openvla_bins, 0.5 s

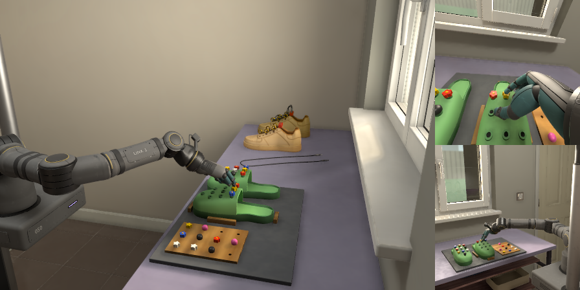R 29 117 1178, 41 58 70, 78 17 -60, 22, tips 12 15 105, 13 63 106, 6 37 62. Base. Camera 617, -1 -94 -33

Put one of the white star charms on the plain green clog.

91 147 88 127 176 149 69 128 128 128 129 128 128 128 128 128 128 128 128
